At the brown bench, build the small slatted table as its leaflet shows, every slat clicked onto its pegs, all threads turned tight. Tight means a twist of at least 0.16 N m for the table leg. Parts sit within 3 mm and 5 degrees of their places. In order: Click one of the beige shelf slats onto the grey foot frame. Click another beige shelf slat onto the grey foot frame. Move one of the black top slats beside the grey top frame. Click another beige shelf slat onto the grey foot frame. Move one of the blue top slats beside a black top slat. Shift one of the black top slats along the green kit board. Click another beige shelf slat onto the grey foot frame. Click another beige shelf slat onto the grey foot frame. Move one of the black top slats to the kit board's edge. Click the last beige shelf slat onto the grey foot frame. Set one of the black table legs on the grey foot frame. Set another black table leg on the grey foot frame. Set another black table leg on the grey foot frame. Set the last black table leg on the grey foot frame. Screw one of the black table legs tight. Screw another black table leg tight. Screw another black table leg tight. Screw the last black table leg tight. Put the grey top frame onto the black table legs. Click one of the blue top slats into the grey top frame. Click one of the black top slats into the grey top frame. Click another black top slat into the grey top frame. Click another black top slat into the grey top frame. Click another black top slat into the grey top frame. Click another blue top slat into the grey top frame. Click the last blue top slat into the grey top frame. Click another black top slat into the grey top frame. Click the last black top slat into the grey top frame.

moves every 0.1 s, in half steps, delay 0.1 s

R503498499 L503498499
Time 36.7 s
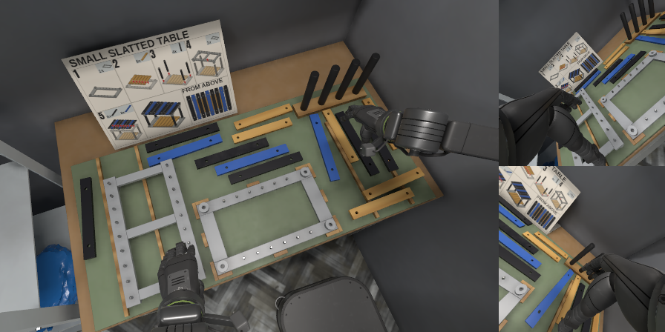C567 R562650329500600500471500596081t513490603i518589604m503590605r489590602l476588586e644611289 L472643251500600500529500404081t513510603i518411604m503411605r489410602l476412586e487606154

B502503500
B507511502
L501500498 B514523503
B520535505
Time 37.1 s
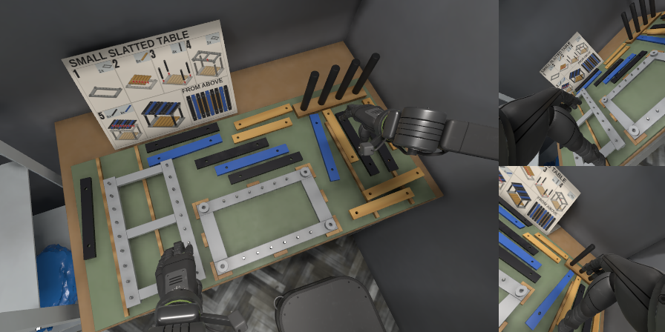C567 R560650329500600500471500596081t513490603i518589604m503590605r489590602l476588586e642611290 L471642251500600500529500404081t513510603i518411604m503411605r489410602l476412586e485606155

R488502500 B526545506
B530552508
B533556508
B534557508
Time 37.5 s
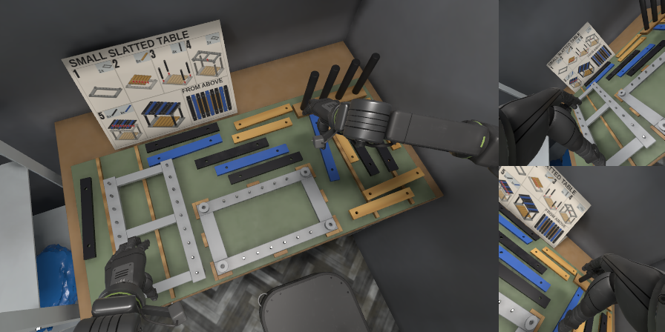C567 R535650334500600500469500595081t513490603i518589604m503590605r489590602l476588586e620611295 L447643254500600500531500405081t513510603i518411604m503411605r489410602l476412586e466606157

B533556508
B530552508
B527546506
B522537505
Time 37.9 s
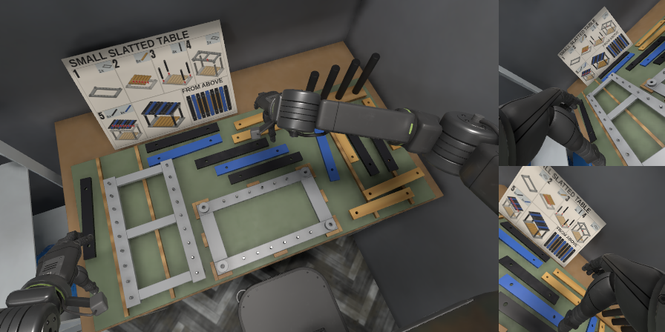C567 R506650338501600500467500594081t513490603i518589604m503590605r489590602l476588586e593611302 L420643256500600500533500406081t513510603i518411604m503411605r489410602l476412586e442606160

B516526504
B508514502
hold
hold
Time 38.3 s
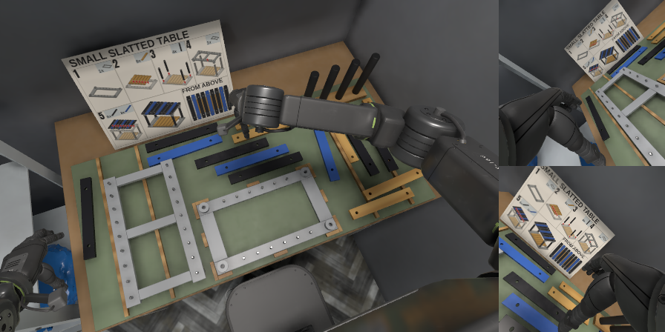C567 R494650340501600500466500594081t513490603i518589604m503590605r489590602l476588586e579611305 L408644258501600500534499406081t513510603i518411604m503411605r489410602l476412586e429606161

hold
hold
hold
hold
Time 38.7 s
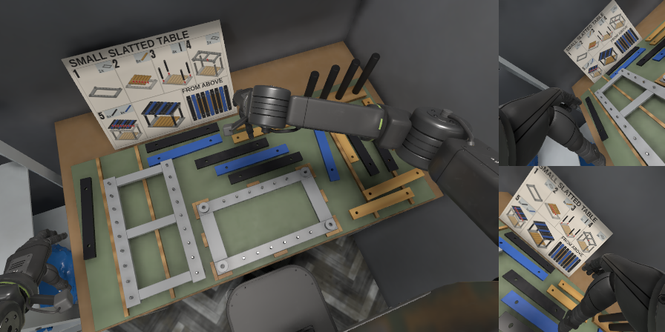C567 R496650340500600500466500594081t513490603i518589604m503590605r489590602l476588586e579611305 L410643257500600500534500406081t513510603i518411604m503411605r489410602l476412586e429606161

hold
hold
hold
R504502498 L504500498
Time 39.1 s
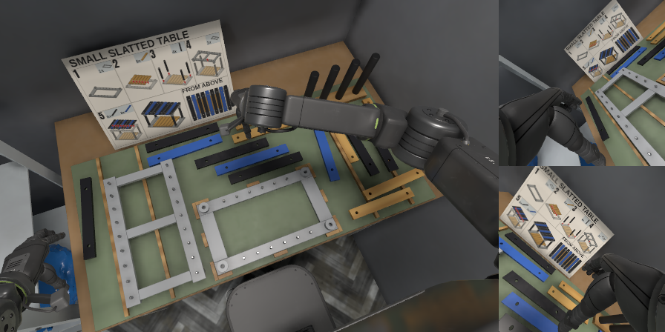C567 R495650340500600500466500594081t513490603i518589604m503590605r489590602l476588586e578611305 L409643257500600500534500406081t513510603i518411604m503411605r489410602l476412586e429606162

R501512498e496514499 L501512498e498512503
R498528499e497528501 L500528500e498528503
R501546498e498544499 L501546498e499544502
R503560499e498552499 L503558499e501552503
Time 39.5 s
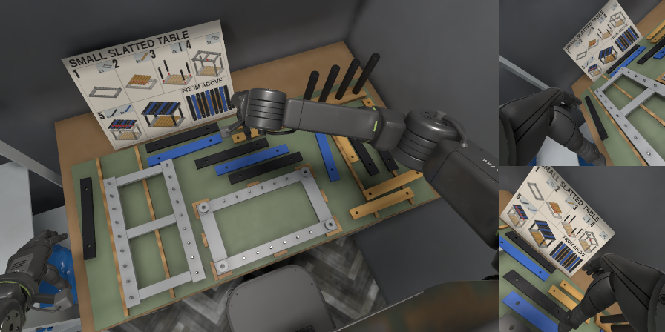C567 R495653340500600500466500594081t513490603i518589604m503590605r489590602l476588586e578612305 L409646257500600500534500406081t513510603i518411604m503411605r489410602l476412586e429607162

R506560499e499554497 L504558498e500554500
R504556498e498554499 L504554498e499554502
R504554498e498554499 L503554499e499554502
R501550498e497552501 L503550499e499552502
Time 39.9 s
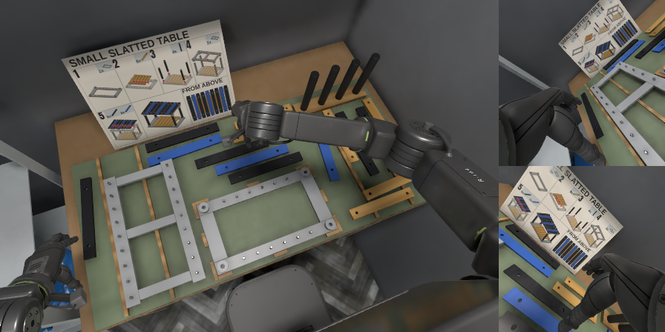C567 R495663340500600500466500594081t513490603i518589604m503590605r489590602l476588586e578621305 L409656257500600500534500406081t513510603i518411604m503411605r489410602l476412586e429616162

R503550499e497552501 L503550499e499552502
R503550499e499552502 L501550498e499552502
R503552499e499554502 L504552498e497552501
R504554498e499556502 L504554498e497554501
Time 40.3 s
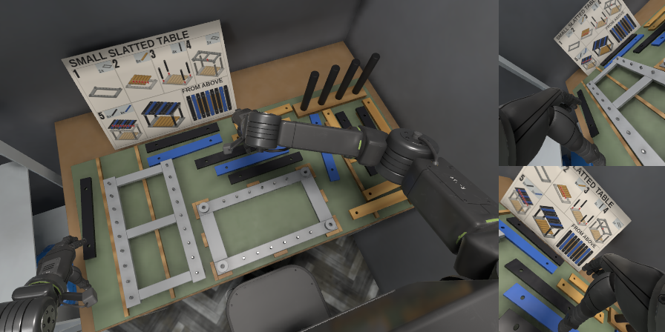C567 R495672340500600500466500594081t513490603i518589604m503590605r489590602l476588586e578630305 L409665257500600500534500406081t513510603i518411604m503411605r489410602l476412586e429625162

R501552498e497556501 L504552498e497556501
R501546498e499554502 L501544498e496554502
R501532498e498542503 L501530498e496544502
hold
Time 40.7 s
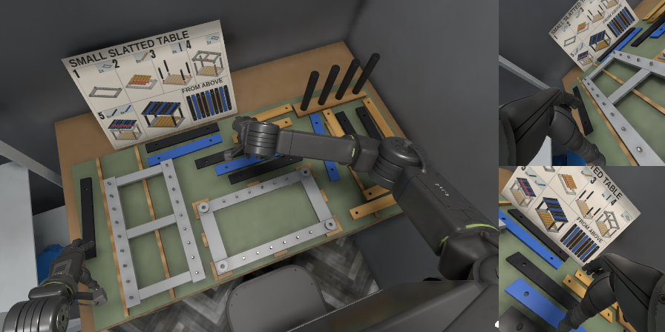C567 R495680340500600500466500594081t513490603i518589604m503590605r489590602l476588586e578639305 L409673257500600500534500406081t513510603i518411604m503411605r489410602l476412586e429634161

hold
hold
hold
L503500499
hold
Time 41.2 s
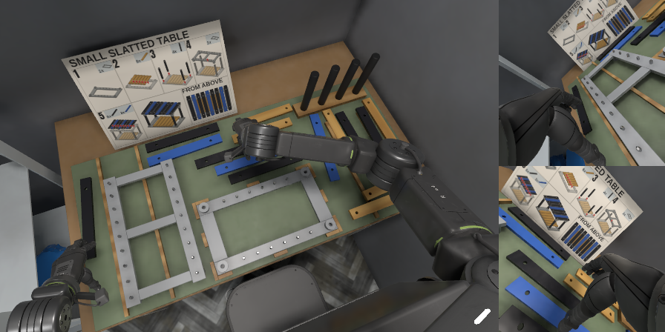C567 R495681340500600500466500594081t513490603i518589604m503590605r489590602l476588586e578642305 L409675257500600500534500406081t513510603i518411604m503411605r489410602l476412586e428637162

hold
E487496
E464490
E443485
E440484
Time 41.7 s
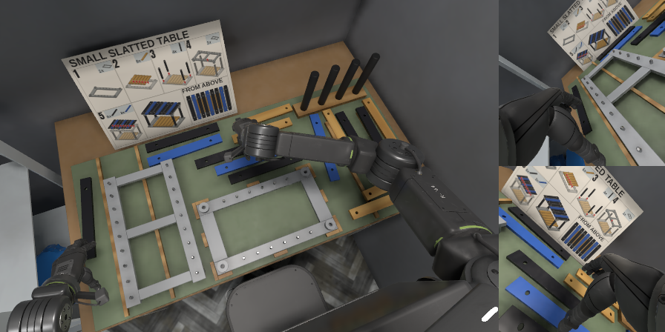C567 R495681340500600500466500594081t513490603i518589604m503590605r489590602l476588586e578642305 L409675257500600500534500406081t513510603i518411604m503411605r489410602l476412586e428637162

E457488
hold
R503498499
hold
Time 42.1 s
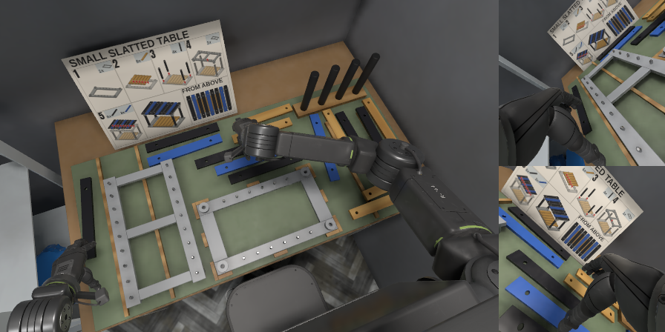C567 R495681340500600500466500594081t513490603i518589604m503590605r489590602l476588586e578642305 L409675257500600500534500406081t513510603i518411604m503411605r489410602l476412586e428637162

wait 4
Lr500502500
Li501500500m501500500r500521501l501508504
Li502500500r501546487l503534504
Lm502500500r502549465l506552486
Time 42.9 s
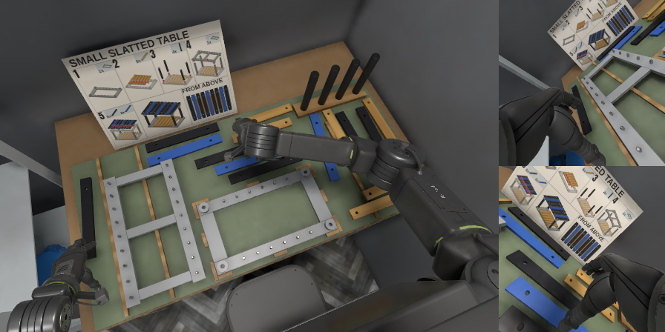C567 R495681340500600500466500594081t513490603i518589604m503590605r489590602l476588586e578642305 L409675257500600500534500406081t513510603i518411604m504411605r489424603l477418589e428637162

Lr502531455l505542463
Lr501510469l502519464
Ll500501480
Lr500500496l500499493
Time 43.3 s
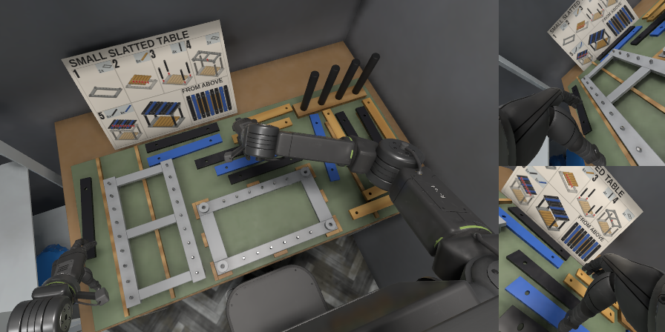C567 R495681340500600500466500594081t513490603i518589604m503590605r489590602l476588586e578642305 L409675257500600500534500406081t513511603i520411604m505411605r491466558l482468555e428637162

Ll500500497
Rr500498500
Ri501500500m501500500r500479500l501492504 Ll501500499
Ri502500500r501454487l503466504 Ll501500499
Rm502500500r502451465l506448486
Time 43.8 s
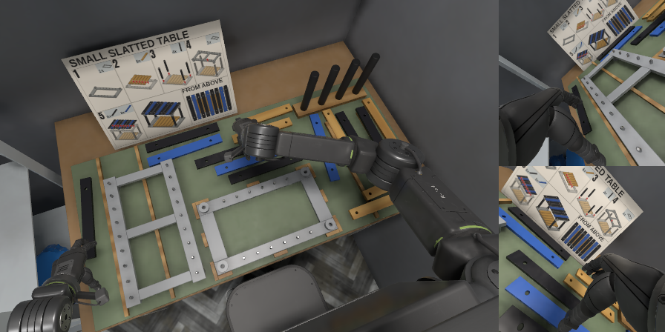C567 R495681340500600500466500594081t513490603i518589604m504590605r489583603l477586587e578642305 L409675257500600500534500406081t513511603i520411604m506411605r492466555l482467551e428637162

Rr502469455l505458463
Rr501491471l502481464
Rr500499488l500499480
Rr500500496l500501493
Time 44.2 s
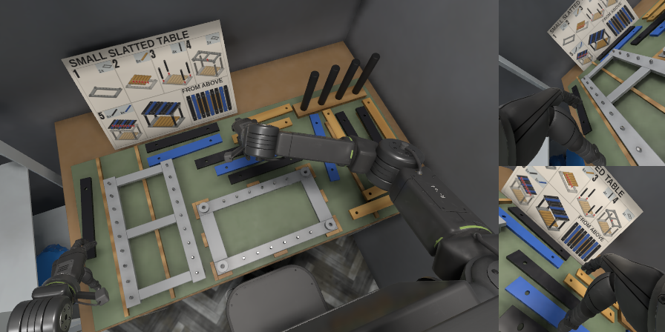C567 R495681340500600500466500594081t513490603i520589604m505590605r491534560l482532558e578642305 L409675257500600500534500406081t513511603i520411604m506411605r492466555l482467550e428637162

Rr500500498l500500497
Rr500500499 L509498505
Rl501500499 L520498522503502497500
Rl501500499 L537498543504506495500e479506535
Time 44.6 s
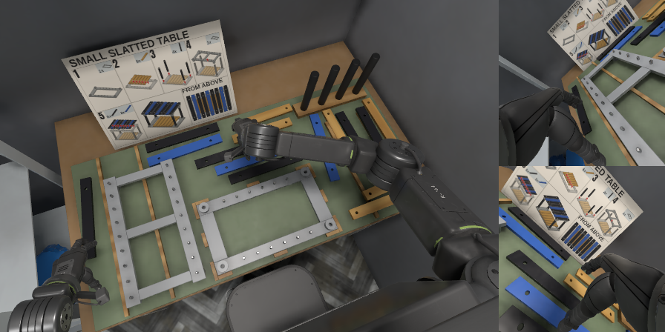C567 R495681340500600500466500594081t513489603i520589604m505590605r491534556l482533551e578642305 L410675258500600500534500406081t513511603i520411604m506411605r492466555l482467550e428637162

L553496564505508491500e470506553
L569494580505510491500
L577490587505510491500
L580488584e450484586
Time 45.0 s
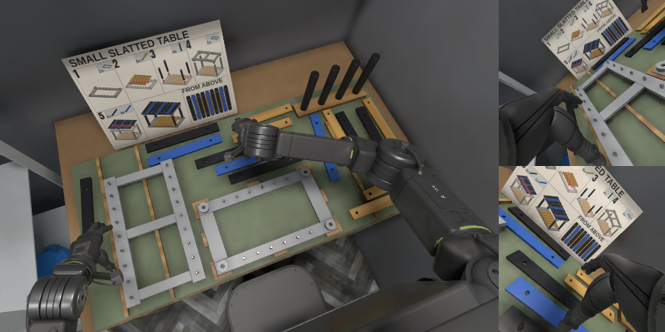C567 R495681340500600500466500594081t513489603i520589604m505590605r491534556l482533550e578642305 L418674269505600502530501405081t513511603i520411604m506411605r492466555l482467550e424638169

L573486573501506496500e448470583
L562486559500502500500e449454577
L544488544499500504500e456446569
L526490529498494506500e462442557
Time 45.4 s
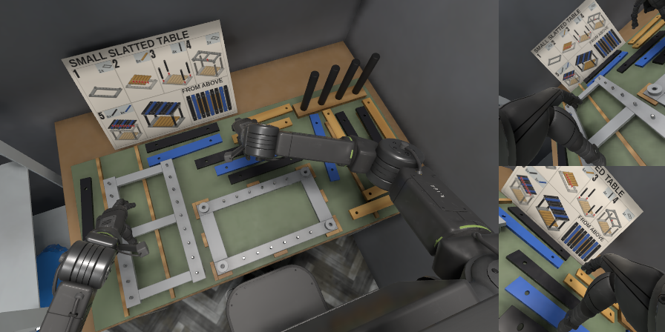C567 R495681340500600500466500594081t513489603i520589604m505590605r491534556l482533550e578642305 L430673281506600502527500404081t513511603i520411604m506411605r492466555l482467550e416634183

L510492514497492508500e470444540
L499494504497490508500e477450528
L494494498498490506500e484460515
L493496495499492504500
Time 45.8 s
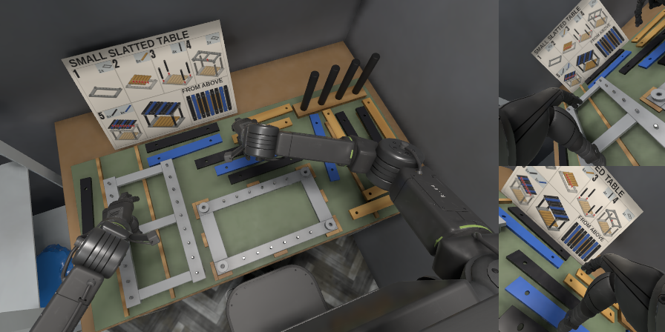C567 R495681340500600500466500594081t513489603i520589604m505590605r491534556l482533550e578642305 L431672284502600500531500405081t513511603i520411604m506411605r492466555l482467550e410625190

L497496497e495484507
L499498497499498502500
hold
hold
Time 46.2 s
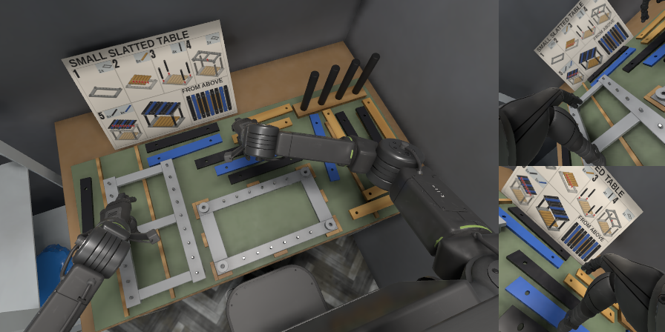C567 R495681340500600500466500594081t513489603i520589604m505590605r491534556l482533550e578642305 L430671283500600500534500406081t513511603i520411604m506411605r492466555l482467550e409621191

hold
hold
hold
L505498498
L505496498
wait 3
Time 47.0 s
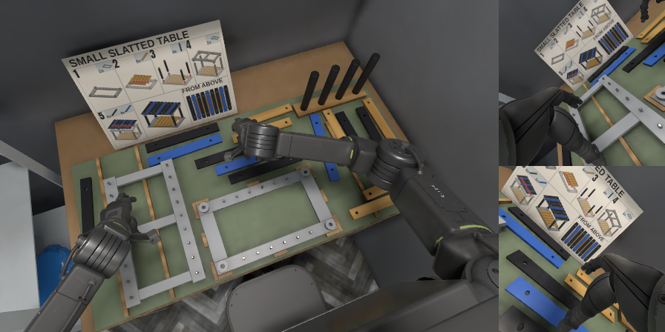C567 R495681340500600500466500594081t513489603i520589604m505590605r491534556l482533550e578642305 L430671283500600500534500406081t513511603i520411604m506411605r492466555l482467550e409621191

hold
R501500498499500502500
R495502492493502508500
R483504481485504518500e499504497
R467506469471510532500e501504498
R451506454455516548500e501506498
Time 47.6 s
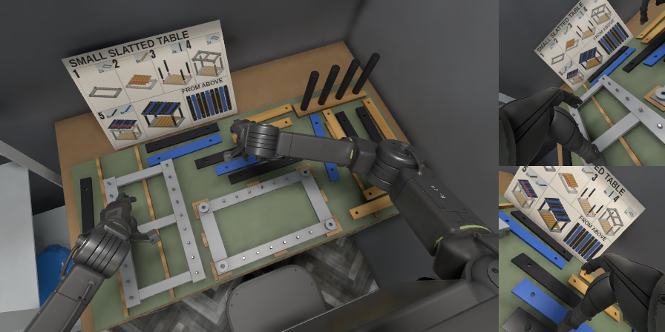C567 R493682338495600495467503594081t513489603i520589604m505590605r491534556l482533550e578642305 L430671283500600500534500406081t513511603i520411604m506411605r492466555l482467550e409621191

R436500443440524561500e501508496
R422486433422534574500e503510492
R413464430404544584500e503512492
R409436435383556594500e505514491
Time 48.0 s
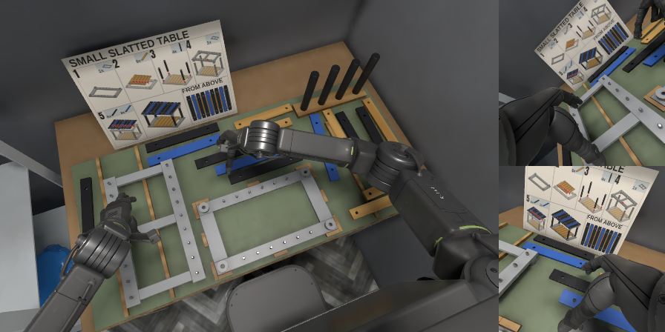C567 R480681328459585466476526593081t513489603i520589604m506590605r491534556l482533550e578643304 L430671283500600500534500406081t513511603i520411604m506411605r492466555l482467550e409621191

R413406453364568600500e506516489
R426380486344578601500e507516488
R446364527326586603500e507518488
R474362578309590603500e507518488
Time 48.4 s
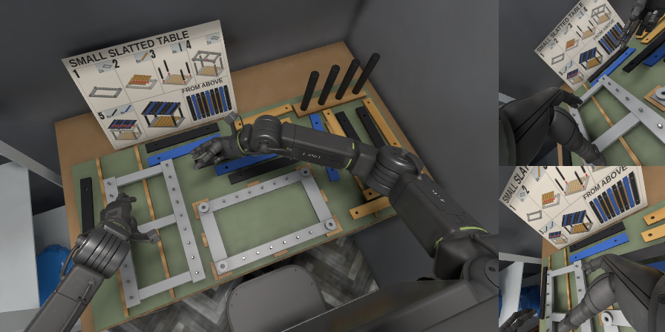C567 R464664321413511453478577560081t513489603i520589604m506590605r491534556l482533550e579646303 L430671283500600500534500406081t513511603i520411604m506411605r492466555l482467550e409621191

R508380624294594604500e507520486
R546414666285594605500e508520484
R581464687280594607500
R611524691279594611500
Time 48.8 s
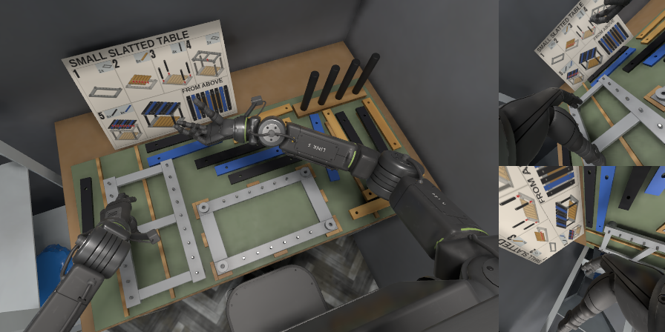C567 R465643343423446535438576481081t513489603i520589604m506590605r491534556l482533550e580648301 L430671283500600500534500406081t513511603i520411604m506411605r492466555l482467550e409621191

R633582674284596613500
R642634641291600612500e505524481
R642666594304604607500e505520485
R633674548320606598500e506512489
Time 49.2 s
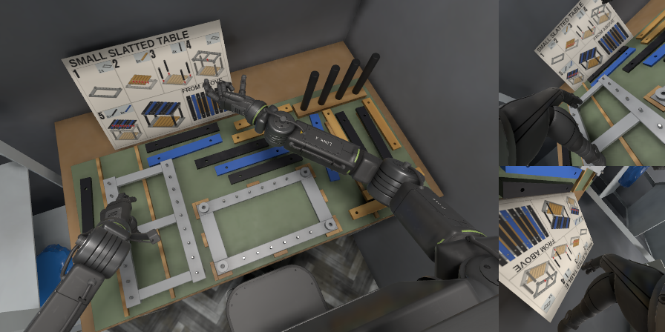C567 R487658374484510598402488486081t513489603i520589604m506590605r491534556l482533550e582652298 L430671283500600500534500406081t513511603i520411604m506411605r492466555l482467550e409621191

R618656509341604587500e506506496
R600616483364598570500e507494505
R577566468385586554500e508484513
R558522464405572540500e507474522
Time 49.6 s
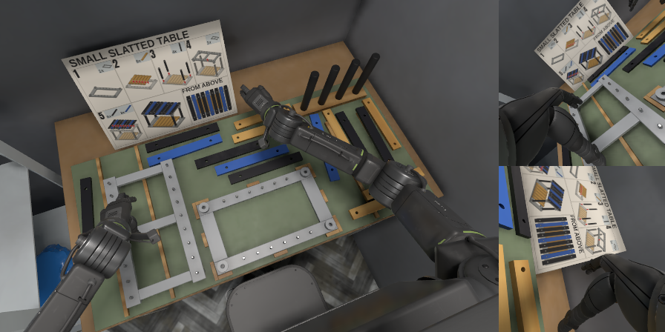C567 R507684375508584554430466563081t513489603i520589604m506590605r491534556l482533550e584653297 L430671283500600500534500406081t513511603i520411604m506411605r492466555l482467550e409621191

R541492462423556530500e506470524
R530478464439542521500e506470524
R522472468455530513500e506474519
R516476474468520507500e503480516
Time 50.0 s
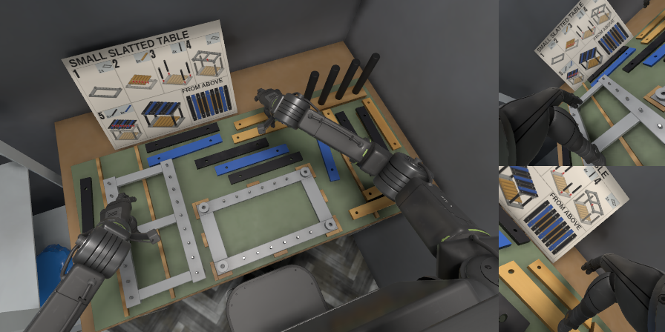C567 R513685368502599512459490591081t513489603i520589604m506590605r491534556l482533550e585649300 L430671283500600500534500406081t513511603i520411604m506411605r492466555l482467550e409621191

R510482484480512503500
hold
R503496497
hold
